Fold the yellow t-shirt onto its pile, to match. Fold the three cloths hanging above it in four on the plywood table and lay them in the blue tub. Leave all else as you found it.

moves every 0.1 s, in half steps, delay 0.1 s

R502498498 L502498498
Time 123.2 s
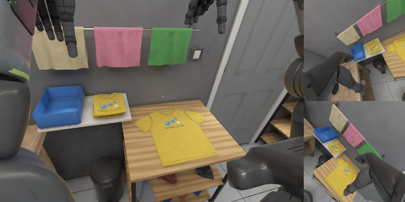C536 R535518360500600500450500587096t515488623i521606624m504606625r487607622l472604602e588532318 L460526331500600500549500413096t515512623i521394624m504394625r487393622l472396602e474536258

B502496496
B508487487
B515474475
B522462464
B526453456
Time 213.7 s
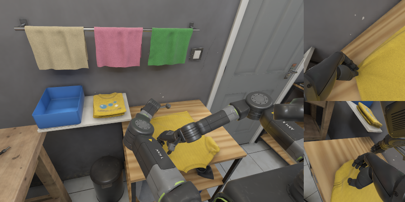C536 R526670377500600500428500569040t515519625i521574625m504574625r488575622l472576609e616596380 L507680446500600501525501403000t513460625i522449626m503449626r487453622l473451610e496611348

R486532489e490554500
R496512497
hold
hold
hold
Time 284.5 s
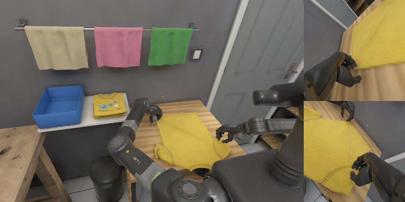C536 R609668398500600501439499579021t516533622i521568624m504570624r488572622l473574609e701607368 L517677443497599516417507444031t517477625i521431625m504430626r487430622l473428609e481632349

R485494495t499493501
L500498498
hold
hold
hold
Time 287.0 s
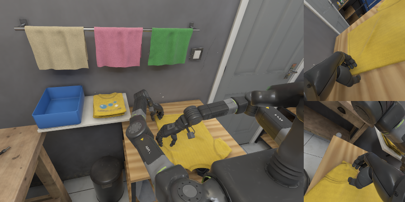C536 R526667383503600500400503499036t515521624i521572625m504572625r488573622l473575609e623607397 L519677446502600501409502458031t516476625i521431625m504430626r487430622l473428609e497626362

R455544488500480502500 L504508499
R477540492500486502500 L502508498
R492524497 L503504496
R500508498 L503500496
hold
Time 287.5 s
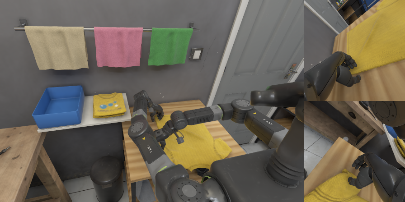C536 R517677381502600500401502485036t515521624i521572625m504572625r488573622l473575609e616614395 L519680446502600501409502459031t516476625i521431625m504430626r487430622l473428609e499626362

hold
hold
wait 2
R504498499 L505498497
hold
hold
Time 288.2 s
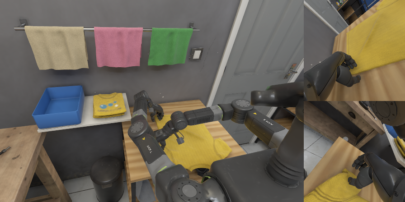C536 R517677381502600500401502485036t515521624i521572625m504572625r488573622l473575609e616614395 L520680446502600501409502459031t516476625i521431625m504430626r487430622l473428609e499626362

hold
R502500498
R502502498
R503506496 L503498496
R503508496 L503500496500500498500
R503508494
R503508494 L501500496
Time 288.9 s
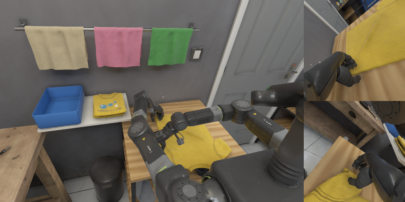C536 R517678380502600500401502485036t515521624i521572625m504572625r488573622l473575609e616615395 L520680446502600501409502459031t516476625i521431625m504430626r487430622l473428609e499626362

R503506494500500502500
R503504496
L502498498502500498500
hold
L503498496500500500500
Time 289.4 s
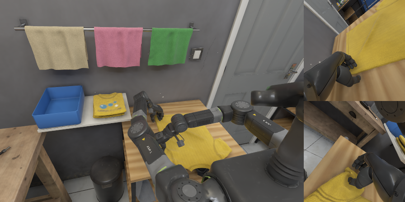C536 R517680380501600500401501485036t515521624i521572625m504572625r488573622l473575609e616616395 L520680446503600501409504459031t516476625i521431625m504430626r487430622l473428609e499627362

hold
hold
L502498498
R502500498 L502500498
R502502498 L503502496
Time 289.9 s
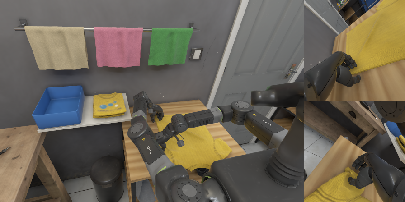C536 R517680380501600500401501485036t515521624i521572625m504572625r488573622l473575609e616616395 L520680446503600501409504459031t516476625i521431625m504430626r487430622l473428609e499627362

R502502498 L503502496
hold
Lt500499500
hold
Lt499499500
hold
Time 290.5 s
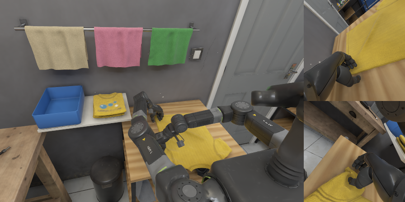C536 R517681380501600500401501485036t515522624i521572625m504572625r488573622l473575609e616617395 L520681446503600501409504459030t515476625i521431625m504431625r487430622l473428609e499627362

R502500498
hold
Lm500501499
R502502500
hold
R502500498
Lm500499500
Rt500499501 Lt499499499
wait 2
Rt500503500i500499500m500497500r500496500l500498500 Lt500498500i500502500m500501501r500503500l500503500
Rt500506500i500497501m500495500r500494500l500496500 Lt500497501i500504501m500503501r500505500l500505500
Rr500494500l500496500 Lm500504501r500505500l500505500
Rt500506499i500496500m500495500r500494500l500496500 Lt500496500i500505500m500505500r500506500l500505500
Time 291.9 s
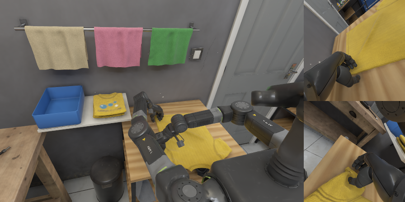C536 R517680380501600500401501485031t515524625i521571626m504569625r488569622l473572609e616617395 L520681446503600501409504459027t515474624i521433626m504432625r487434622l472432609e499627362

Rt500506499i500494499m500495500r500494500l500495500 Lt500494500i500508499m500505500r500506500l500505500
Rt500506500i500494500m500495500r500494499l500495500 Lm500506500r500506500l500505500
Rm500495500r500494499l500495500 Lt500495500i500506500m500505500r500506500l500505500
Rt500504500i500496500m500495500r500494500l500494500 Lt500494500i500505500m500505500r500506500l500505500
Rt500506500i500494500m500495500l500494500 Lt500494500i500505500m500505500r500506500l500505500
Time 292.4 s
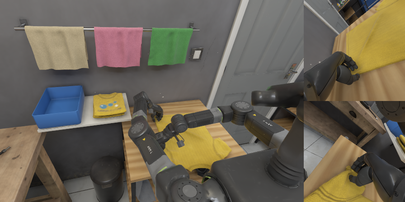C536 R518680380501600500401501485018t515530625i521564626m504561625r488560621l473565609e616617395 L520681446503600502409504459012t515468625i521441626m504440625r487443622l472439609e499627362

R500500500t500507500i500494500m500495500r500495500l500494500 Lt500494500i500506500m500505500r500506500l500505500
Ri500494500m500495500r500494500l500494500 Lt500494500i500506500m500505500r500506500l500505500
Rt500507499i500494500m500495500l500494500 Lt500494500i500507499m500505500r500506500l500505500
Rt500508499i500494500m500495500r500495500l500494500 L501504496t500492500i500508498m500506500l500505500
Rt500508499i500493499m500494499r500495500l500494500 Lt501491499m500506500l501505500
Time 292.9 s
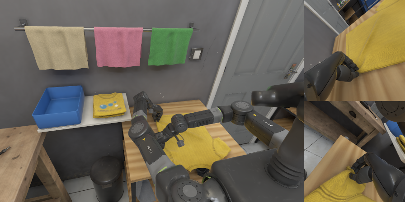C536 R517680380501600500401501485005t515535625i521556626m504555626r488552622l472556610e616617395 L520681446504600502409504459001t514462625i521447626m504447626r487451622l472446609e499627362

Ri500493498m500494499l500494500 L499504496t501494498i500504499m500502499
R502502498t500504499i500495499m500498499 Lt502481494i499510496m501506497
Rt502516495i499491497m500496498 Lt504469488i498516493m501509495
R502502498t503527489i499486494m501493496 Lt505461483i497520491m501511495
Rt504534484i498482492m501490495 L501502496
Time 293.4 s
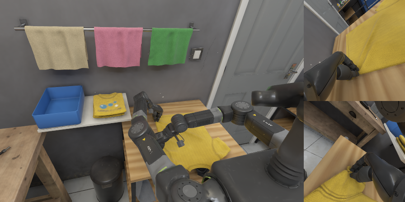C536 R517680380501600500401501485000t515538626i521552626m504552626r488547622l472549610e616617395 L520680446504600502409504459000t514462626i521450625m504449626r487453622l473451609e499627362

Rt504534484
Li497516492
hold
R502500498
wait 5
R500502498
hold
hold
hold
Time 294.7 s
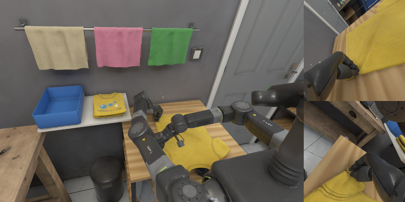C536 R517680380501600500401501485000t515541625i524551626m504551626r488547622l472549610e616617395 L520680446503600502409504459000t514459626i522453625m504449626r487453622l473451609e499627362

hold
R502500498
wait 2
R504494499 L502500498
R506484499 L504496499
R510474502502500502500 L509488497
R514466501 L511482498
R518464499 L513478498
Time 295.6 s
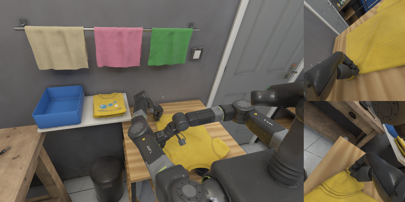C536 R519676380500600500401500485000t515541625i524551626m504551626r488547622l472549610e619614396 L521679446503600501409504459000t513457625i522454624m504447627r487453622l473451609e499627362

R518462501 L513478498
R520464502 L513480498
R522466502 L512482500502500502500
R524468502e524480504 L512484500504500503500
R524470502e524480502 L513484498
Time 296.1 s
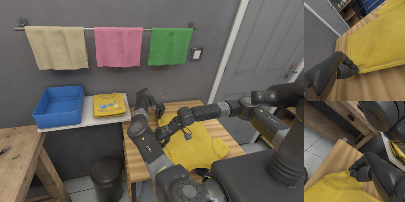C536 R523668381500600501401500485000t515541625i524551626m504551626r488547622l472549610e623611397 L523675447502600502409503459000t513457625i522454624m504447627r487453622l473451609e498625362

R522476504e522484502 L511488498504500501500
R516484501 L511490498
R510492500
hold
hold
